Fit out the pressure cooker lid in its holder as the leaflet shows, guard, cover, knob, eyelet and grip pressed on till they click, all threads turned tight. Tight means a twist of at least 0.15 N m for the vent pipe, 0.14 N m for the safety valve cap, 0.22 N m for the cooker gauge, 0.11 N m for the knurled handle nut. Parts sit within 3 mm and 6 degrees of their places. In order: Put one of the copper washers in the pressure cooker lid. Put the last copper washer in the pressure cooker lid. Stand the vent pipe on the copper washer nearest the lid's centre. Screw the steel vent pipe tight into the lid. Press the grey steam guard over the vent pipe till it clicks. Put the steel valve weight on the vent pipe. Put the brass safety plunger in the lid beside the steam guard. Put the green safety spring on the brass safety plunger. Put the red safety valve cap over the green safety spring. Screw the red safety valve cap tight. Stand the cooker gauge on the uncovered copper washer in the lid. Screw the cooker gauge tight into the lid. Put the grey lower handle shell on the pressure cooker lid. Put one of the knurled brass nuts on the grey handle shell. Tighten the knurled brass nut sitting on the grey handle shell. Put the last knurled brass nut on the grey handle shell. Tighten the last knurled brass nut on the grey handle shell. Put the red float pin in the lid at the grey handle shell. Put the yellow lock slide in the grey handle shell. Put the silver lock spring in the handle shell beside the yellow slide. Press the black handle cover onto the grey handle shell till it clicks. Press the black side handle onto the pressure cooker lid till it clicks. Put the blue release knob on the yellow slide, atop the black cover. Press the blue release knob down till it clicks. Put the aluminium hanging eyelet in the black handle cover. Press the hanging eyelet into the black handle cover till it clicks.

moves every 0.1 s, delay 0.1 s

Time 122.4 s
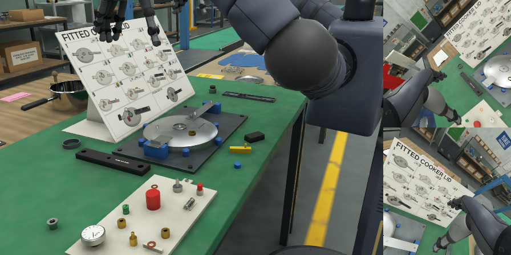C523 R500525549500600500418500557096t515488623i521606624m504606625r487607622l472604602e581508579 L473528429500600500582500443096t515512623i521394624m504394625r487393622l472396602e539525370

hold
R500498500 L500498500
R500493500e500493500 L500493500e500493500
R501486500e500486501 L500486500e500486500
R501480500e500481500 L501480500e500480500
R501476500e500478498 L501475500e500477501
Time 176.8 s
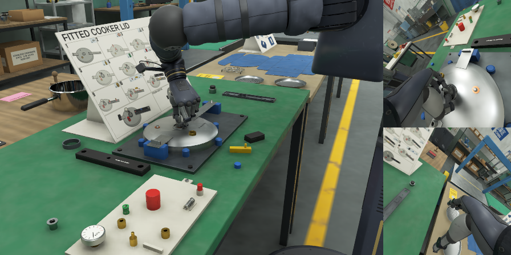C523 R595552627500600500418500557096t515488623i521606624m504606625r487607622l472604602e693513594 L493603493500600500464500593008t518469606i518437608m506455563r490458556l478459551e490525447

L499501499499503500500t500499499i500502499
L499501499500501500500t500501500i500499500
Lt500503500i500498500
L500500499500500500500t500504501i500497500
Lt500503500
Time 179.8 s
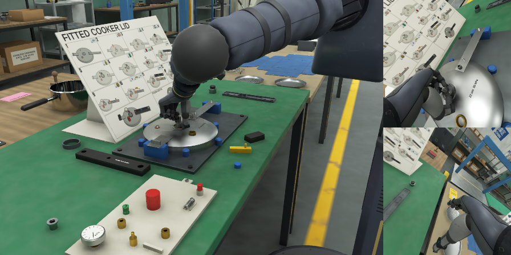C523 R595552627500600500418500557096t515488623i521606624m504606625r487607622l472604602e693514594 L492603492501600500556499417012t518472606i518434608m506456574r490460566l479461559e506530395

L501500500500448500500
L501500500499446501500
L501500500498451500500t499495500i500505500e491528545
L501500500498470500500
L501501500499489500500t500498500i501505500
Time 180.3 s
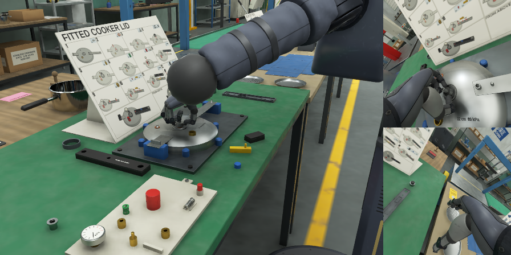C523 R595552627500600500418500557096t515488623i521606624m504606625r487607622l472604602e693513594 L492603492500600501600500498011t518471606i518434608m506456574r490460566l479461559e502545412

L500501500499497500500t501500499i501502499
L500501499499498500500t501497498i501505497m500500498r500499499l500500499
Lt501493497i501507496m500500497r500500497l501500497
Lt501492497i501507496m500500497
Lt501491497i501508497m500500497r500500497l501499497
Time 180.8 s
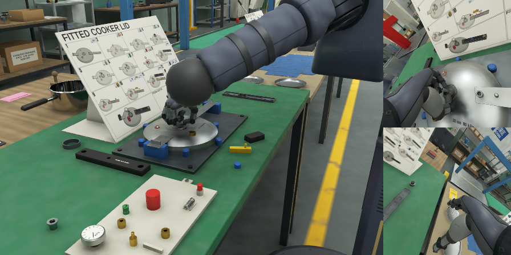C523 R595552627500600500418500557096t515488623i521606624m504606625r487607622l472604602e693513594 L492603492500600500600500509008t518470606i518438607m507456573r490460564l479461558e501547415

Lm500500497r500500497l501500497
L500500500500505500500t501492497m500500497
L499500501500525500500i502509496m500500497r499500497l500500498
L499501501500545500500
L499501500500552500500m500500497r500499497l500499498
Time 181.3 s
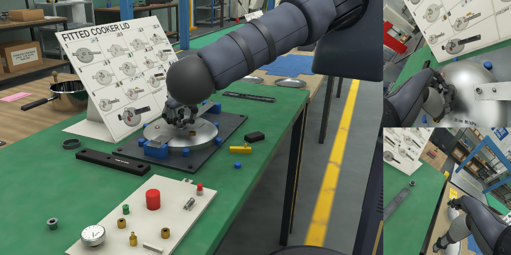C523 R595552627500600500418500557096t515488623i521606624m504606625r487607622l472604602e693513594 L492603492500600500600500493007t518469606i518437608m507456568r491460560l480461554e502545411

L499501501500553500500e508468465
L500501501500550499500m500500497r500499498l500499498
L500501501501546499500e501470487
L501501502501539499500e495470497
L501501501501532500500t500493498m500499499r499498499l500499499e493475504
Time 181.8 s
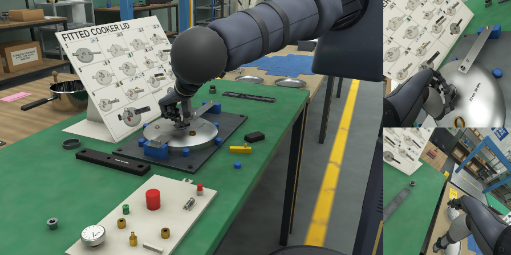C523 R595552627500600500418500557096t515488623i521606624m504606625r487607622l472604602e693513594 L492603493500600499552499414007t518468605i518437608m507456564r490459557l479459552e505528396

L501501501501527500500
L500501501500526499500e493487509
L500501501500526499500
L500501501500526500500
L500501501500527500500
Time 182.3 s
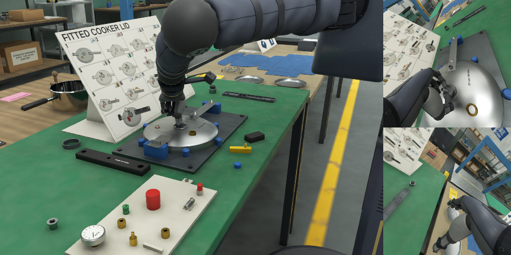C523 R595552627500600500418500557096t515488623i521606624m504606625r487607622l472604602e693513594 L492603493500600500500500400007t517469606i518437608m507455563r490457556l478458551e501519399

L500501501500527500500
L501501501500533500500
L501501501500543500500e489508526
L502501501500550499500
L502501501500553499500e486507543
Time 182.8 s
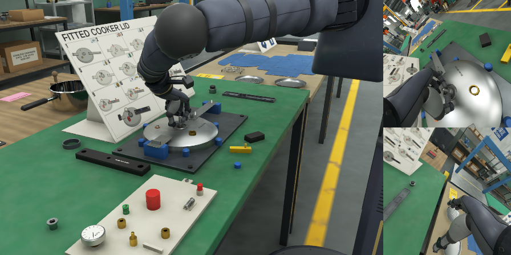C523 R595552627500600500418500557096t515488623i521606624m504606625r487607622l472604602e693513594 L492603494499600500441499419007t517469606i518437608m507455563r490457556l478458551e497522408

L502501500500554499500
L503501500499554500500
L503501499499554500500e493501546
L503501499499554500500
L502502498499554501500e498498538
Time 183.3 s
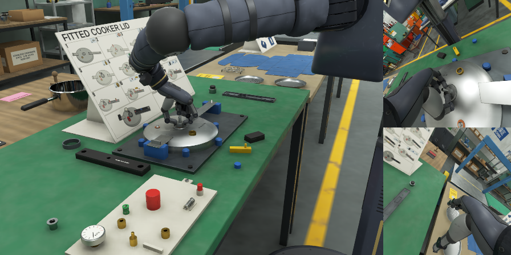C523 R595552627500600500418500557096t515488623i521606624m504606625r487607622l472604602e693513594 L493603494500600501400500507007t517469606i518438608m507455563r490457556l478458551e491525431

L502502498499554501500
L502501498499554500500e500493530
L501501497499554500500
L500501497499542501500
L500501498499521501500
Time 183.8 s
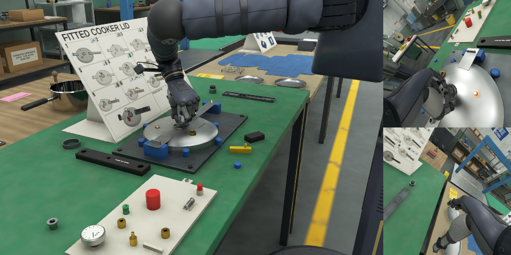C523 R595552627500600500418500557096t515488623i521606624m504606625r487607622l472604602e693514594 L493603494501600501455499589007t518469606i518438608m507455563r490457556l478458551e490522447

L500502498499507501500t500496499i500505498
L500502499499503500500t499500500i500501500
L500501499499502500500t500502500i500498500
Lt500503500i500497500
L500501499t500503500i500497500
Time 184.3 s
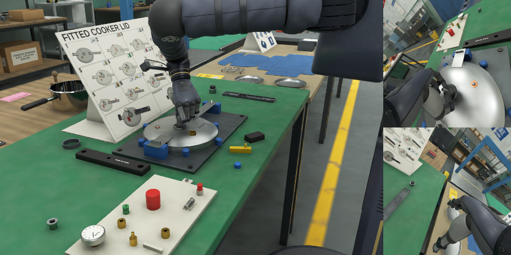C523 R595552627500600500418500557096t515488623i521606624m504606625r487607622l472604602e693514594 L493603493501600500474500597009t518470606i518437609m507455563r490457556l478458551e490521449

Li500498500
Lt500502500
L500500500500488500500
L500500501500466500500e500505491
L499500501500451500500t500499500m500501505r500502503l500501501
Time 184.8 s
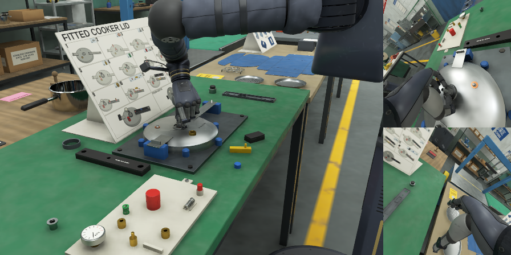C523 R595552627500600500418500557096t515488623i521606624m504606625r487607622l472604602e693514594 L494603493500600500467500595014t518473606i518434608m507455563r490457556l478458551e490522449

L498500501500447500500m500500506r500502506l500502505e499505479
L498500500500447500500i499500499m500500506r500501504l500501504
L498499501500447500500m500500506r500500503l501501503
L499499501500446500500m500501505r500500502l501501503e503502461
L498500500501446500500
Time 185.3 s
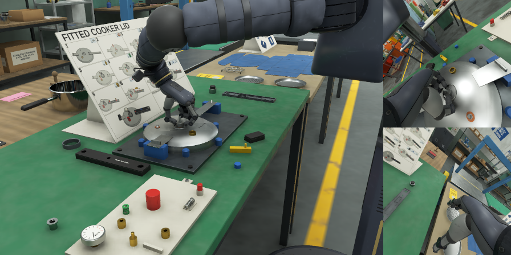C523 R595552627500600500418500557096t515488623i521606624m504606625r487607622l472604602e693514594 L493603494500600499403500525013t518473606i517434608m507456570r490459561l478460555e490526436

L498500499501447500500r500500502l501501503e508498453
L499500498500447500500r500500502
L498499499500447501500m500500501r500500502e513493454
L498499499501446501500r500500502l500499501
L499499499501452501500e512487468
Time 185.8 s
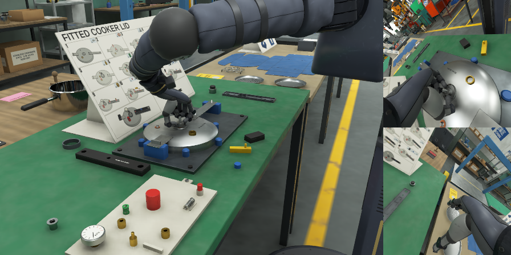C523 R595552627500600500418500557096t515488623i521606624m504606625r487607622l472604602e693514594 L492604494500600498428499430012t518473606i517434608m507457574r490459564l479462558e495524412

L501499499501464500500
L500499500501471500500e505488488
L500500500501473501500
L501499499501474501500
L502499499500475499500e507506488
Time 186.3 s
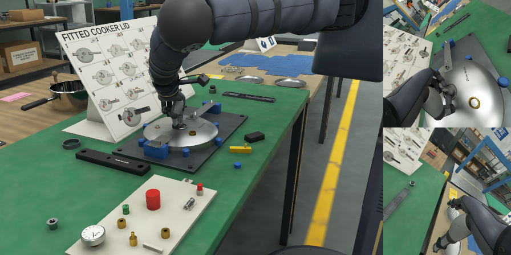C523 R595552627500600500418500557096t515488623i521606624m504606625r487607622l472604602e693514594 L491603493500600499491499400012t518473606i517434608m507457574r490459566l479461559e500517401

L501500499500475499500
L500501499500474500500e508519490
L499500500500472501500e508523492
L500500499499465500500e506526498
L500499499500459500500
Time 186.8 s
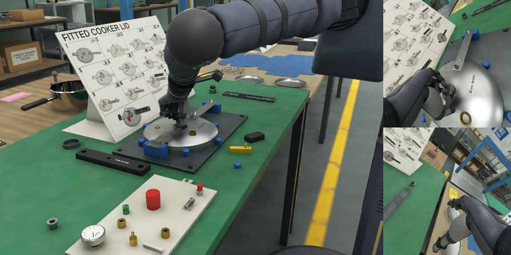C523 R595552627500600500418500557096t515488623i521606624m504606625r487607622l472604602e693513594 L492603493501600500539499408012t518473606i517434608m507457574r490459566l479461559e504525396

L500500499500453501500
L500500500500449501500
L501500500500447501500
L501500500499448500500t500498500i500502500
L501500500498464500500t500495500i501505500
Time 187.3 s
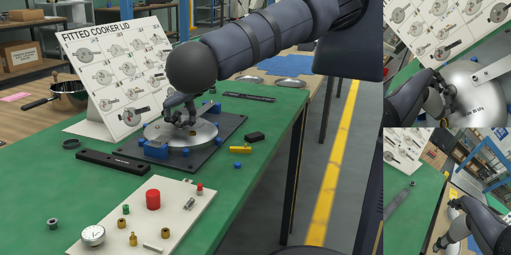C523 R595552627500600500418500557096t515488623i521606624m504606625r487607622l472604602e693514594 L492603492500600501597500474012t518473606i517434608m507457574r490459566l479461559e502539407

L501500500498485500500
L501500500499495500500t500501500i501505500
Lt500500499i500501499
L500501500499499500500t500497498i500504498m500500498r500500499l500500499
Lt501492497i501506496m500500497r500500497l501500497
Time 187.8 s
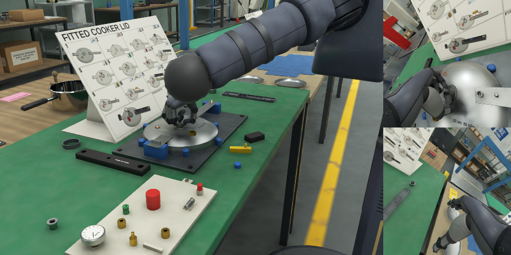C523 R595552627500600500418500557096t515488623i521606624m504606625r487607622l472604602e693514594 L492603492500600500600500509009t518471606i518438608m507457574r490459566l479461559e500545416

L501500500500500500500t501492497i501507497m500500497
Lt501492497i501508497m500500497r500500497
L500501500500502500500t501492497m500500497r500500497l501500498
L499501500500519500500m500500497l500500498
L498501500500540499500m500500497r500500497l500500498e504475465
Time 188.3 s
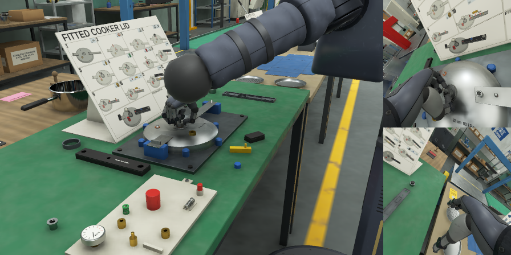C523 R595552627500600500418500557096t515488623i521606624m504606625r487607622l472604602e693514594 L492603492500600500600500508007t517469606i518438607m507456570r490459562l479461556e500545416

L498502500500551500500m500500497l500500498
L499502501500553500500m500500497r500499497l500499498
L499502501500551500500e509474471
L500502501501548499500m500499497r500499498l500499498e503470484
L500502501501542499500e497469495
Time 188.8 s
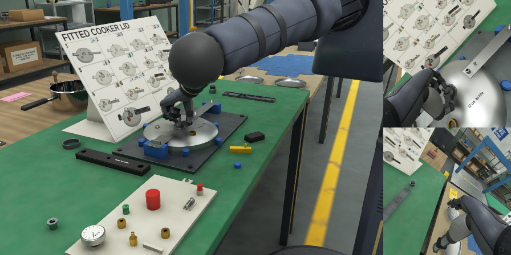C523 R595552626500600500418500557096t515488623i521606624m504606625r487607622l472604602e693514594 L492603493500600499576499435007t518469606i518438607m507456565r490459558l479460553e504532398

L500502501501534500500
L500502501501528500500m500499499r500499499l500499499
L500502501500526500500e494489508
L500502501500527500500
L500502500500527500500
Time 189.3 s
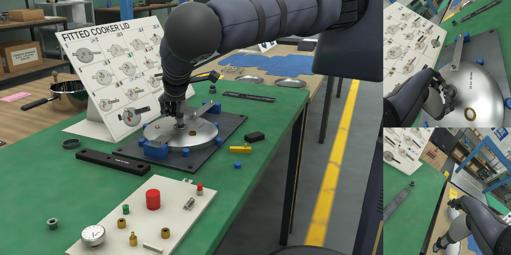C523 R595552627500600500418500557096t515488623i521606624m504606625r487607622l472604602e693513594 L492603493500600499513499401008t518469606i518438607m507455563r490458556l478459551e502520398

L500502500500527500500
L500502500500527500500
L501502500500531500500
L501502501500540499500e489507525
L501502501500548499500
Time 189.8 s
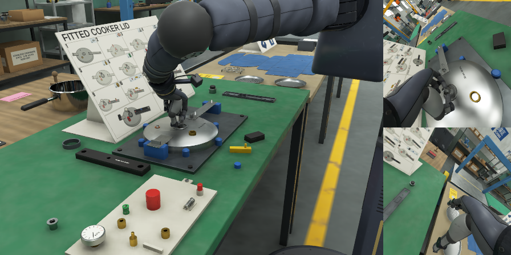C523 R596552627500600500418500557096t515488623i521606624m504606625r487607622l472604602e693513594 L492603494499600500461499408008t518469606i518438607m507455562r490458556l478458551e499522404

L502502501500553500500
L502502500500554500500e487507546
L502502500500554499500
L502502499500554500500e492501546
L502502499500554500500
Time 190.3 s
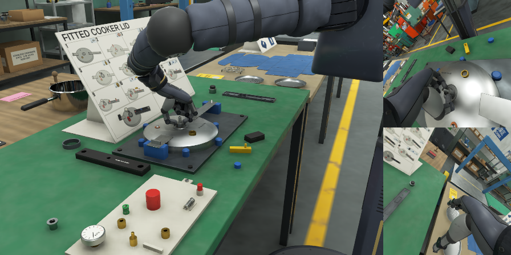C523 R595552627500600500418500557096t515488623i521606624m504606625r487607622l472604602e693513594 L492603494500600500402500481008t518469607i518438607m507455562r490458556l478458551e492525425

L502502498499554500500e497498541
L502502498499554500500
L501503498499554500500
L501503498499554500500e501493524
L500502498500548500500
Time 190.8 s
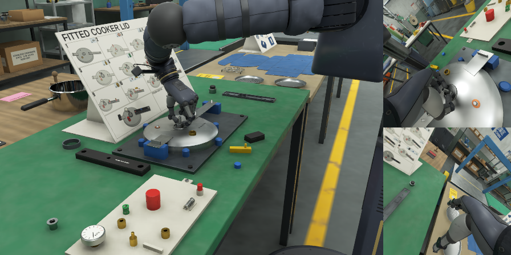C523 R595552627500600500418500557096t515488623i521606624m504606625r487607622l472604602e693514594 L493603494500600501433500574008t518469607i518438607m507455562r490458556l478458551e490524444

L500502498500528500500
L500502499499511500500t500494497i501505498
L500502499499504500500t500499500i500501500
L500502499500502500500t500501500i500499500
Lt500503500i500498500
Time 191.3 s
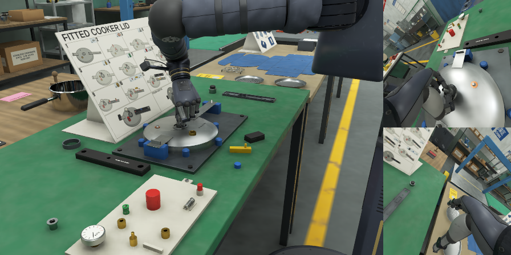C523 R595552627500600500418500557096t515488623i521606624m504606625r487607622l472604602e693513594 L493603493500600500474500596008t518469607i518438607m507455562r490458556l478458551e490521449

Lt500504500i500497500
hold
hold
L500500501500477500500t499500500m500501504r500500503l500501503
L500500501500455500500m500502507r500501504e499506490
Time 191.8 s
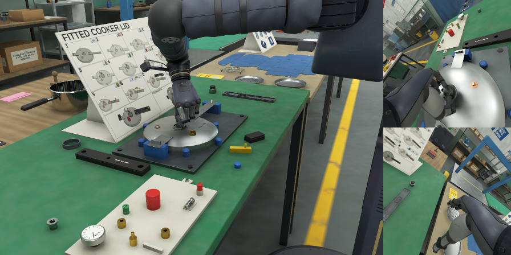C523 R595552627500600500418500557096t515488623i521606624m504606625r487607622l472604602e693513594 L493603493500600500474500597014t519474607i518434608m507455562r490458556l478458551e490522449

L498500501500447500500t499499500i499499500m500502507r500503504l501502506
L498500501500446500500m500501507r500501505l500501504
L498500500500446500500i500499500r500501505l500500503e501505468
L498500500500447500500m500499503l500500502
L499499500501447500500e504500458
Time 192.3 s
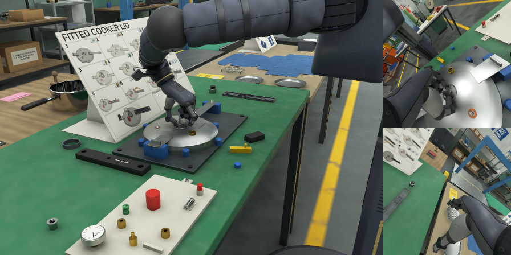C523 R595552627500600500418500557096t515488623i521606624m504606625r487607622l472604602e693514594 L493604494500600499410500544013t517473607i517433608m507457572r490460562l478461557e490525438

L499499500501446500500m500500501r500500502l501500502
L498499500501446500500e509495453
L498500499501447500500l501500501
L499499499501447500500
L499500498501448500500e514490462
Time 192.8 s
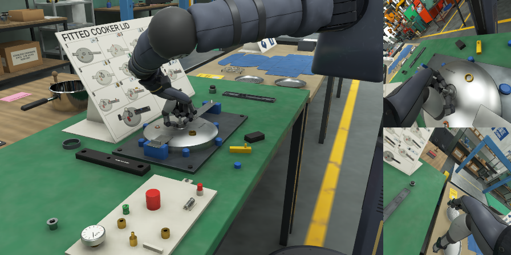C523 R595552627500600500418500557096t515488623i521606624m504606625r487607622l472604602e693514594 L492603494500600499421499438013t517473607i518433608m507457574r490460566l479460559e495524414

L500499499501457500500
L500499500501468501500e507488483
L500500500500473501500
L500500499500473500500
L501500499501474500500
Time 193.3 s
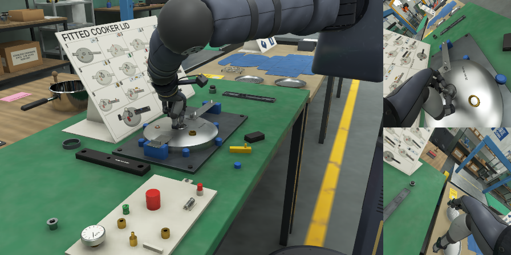C523 R595552627500600500418500557096t515488623i521606624m504606625r487607622l472604602e693514594 L491604493500600499480499402013t517473607i518433608m507457574r490460566l479460559e500519402

L501499499501475500500e507508489
L501499499500475500500e508516489
L500500499500474500500e508519490
L500500500500468500500e507524495
L500500499500461500500e505527501
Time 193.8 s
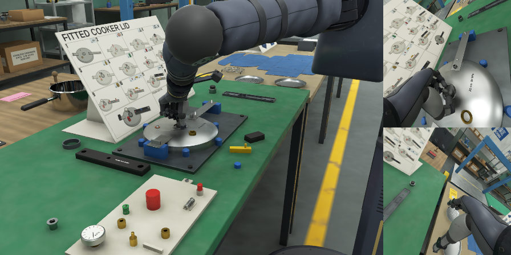C523 R595552627500600500418500557096t515488623i521606624m504606625r487607622l472604602e693513594 L492603493500600500534500406013t517473607i518433608m507457574r490460566l479460559e504523396

L499500499500456501500
L500500500500451501500
L501500500500448500500
L501500500499447500500
L501500500498454500500t500495500i500505500
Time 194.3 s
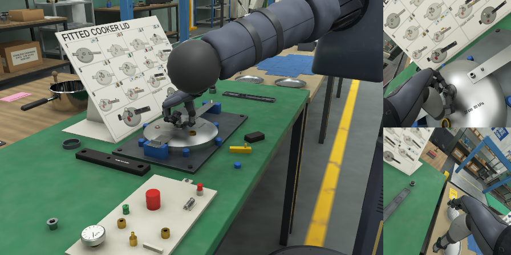C523 R595552627500600500418500557096t515488623i521606624m504606625r487607622l472604602e693514594 L492603492501600501593500464013t517473607i518433608m507457574r490460566l479460559e503538404

L502501500499474500500
L501501500499491500500t500497500i500505500
Lt500500499i500502499e497497506
L500500500499499500500t501492496i502509496m500500498r500500498l500500499
L500501500t502484492i503515491m500500497r500500497l500500497
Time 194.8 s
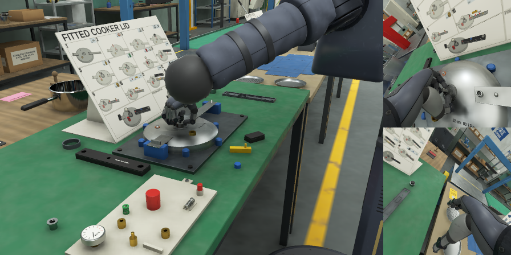C523 R595552627500600500418500557096t515488623i521606624m504606625r487607622l472604602e693514594 L492603492500600501600500508009t517470607i518437608m507457574r490460566l479460559e500545415

Lt503481490i504517490m500500497
Lm500500497r500500497l501500497
Lt503480489i504519489m500500497r500500497
L500501500500508500500m500500497r500500497l500500498
L499501501500527500500m500500497r500500497l500500498
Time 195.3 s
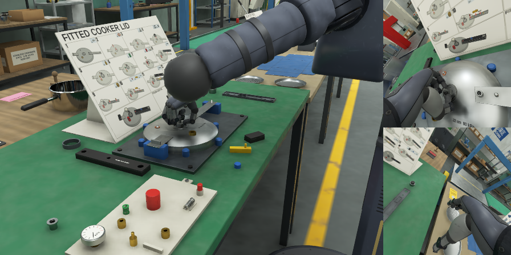C523 R595552627500600500418500557096t515488623i521606624m504606625r487607622l472604602e693513594 L492603492500600500600500509007t517469606i518438607m507457569r491460562l479460556e500545416

L499501501500544500500
L499501501500550500500m500500497r500499497l500499498
L499501501500550500500
L500501501500547499500e507474475
L501502501500544499500m500499498r499499499l500499499
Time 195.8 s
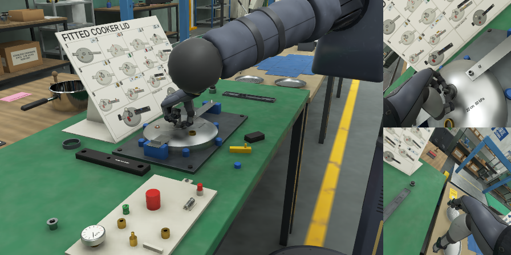C523 R595552626500600500418500557096t515488623i521606624m504606625r487607622l472604602e693513594 L492603492500600500579500439007t518469606i518437608m507457565r491460558l479460553e504534399

L501502501501538500500
L501501501501532500500e498486498
L501501501500530500500i504520488m500499499r500499499l500499499
L501501501500530500500
L501501501500529500500
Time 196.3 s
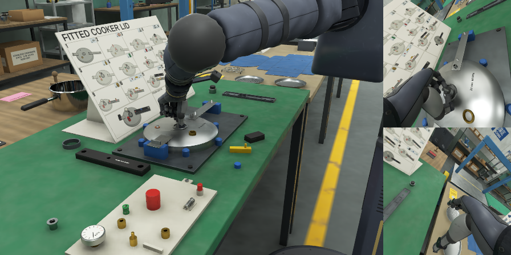C523 R595552627500600500418500557096t515488623i521606624m504606625r487607622l472604602e693514594 L491603493500600500521500402007t518469606i518437608m507455563r490459557l478458552e504525396

L501502501500528500500
L501502500500530500500
L502501500499537500500e494515516
L502502501499544499500
L503502500500548499500
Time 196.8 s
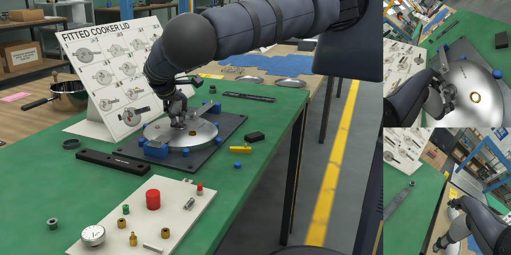C523 R595552627500600500418500557096t515488623i521606624m504606625r487607622l472604602e693514594 L491603494499600500462499408008t518469607i518438608m507455562r490458556l478458551e501527402

L503502500500549500500
L503502500500550500500
L503502499499551500500e489504543
L503502498499551501500
L502502498499548501500
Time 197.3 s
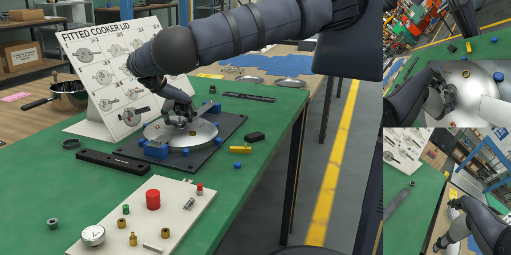C523 R595552627500600500418500557096t515488623i521606624m504606625r487607622l472604602e693513594 L492603494500600501406501467008t518469607i518438608m507455562r490458556l478458551e494533422

L501501498499531500500
L500501498499512500500
hold
hold
hold
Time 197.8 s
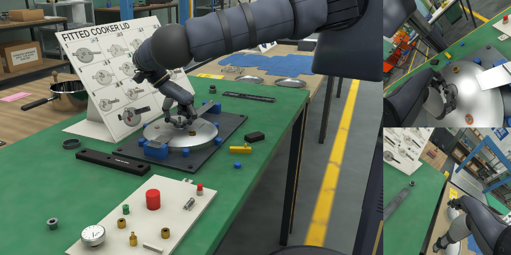C523 R595552627500600500418500557096t515488623i521606624m504606625r487607622l472604602e693513594 L493603494501600501403501523007t521469606i518438608m507455562r490458556l478458551e492533433

L501502498499510501500t497481490i504519487r500499499e499496506
L501502497499520501500
L501502497500523501500
L501502498500521501500
L500502498499513501500
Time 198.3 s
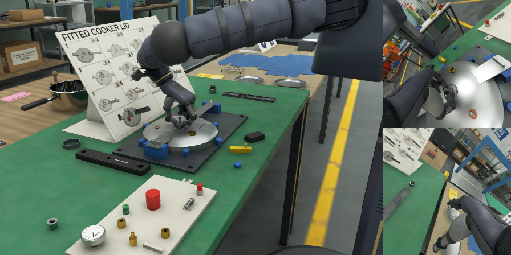C523 R595552627500600500418500557096t515488623i521606624m504606625r487607622l472604602e693513594 L493603494501600501410500544007t521469606i518438608m507455562r490457556l478458551e492532437

L500502498
L500502498500502500500
hold
hold
L500502498499510501500
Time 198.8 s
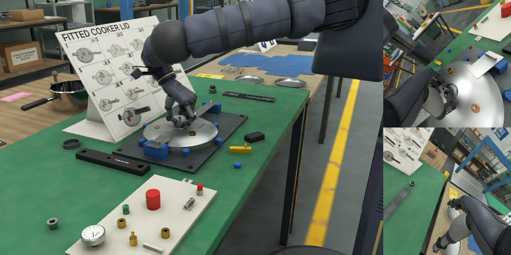C523 R595552627500600500418500557096t515488623i521606624m504606625r487607622l472604602e693513594 L493603494501600501416500555007t522469606i518438608m507455562r490457556l478458551e492532439

L500502497499520501500
L500502497500523501500t495481490e499496510
L500502498500522501500
L499502498500514500500
L499502498499506500500
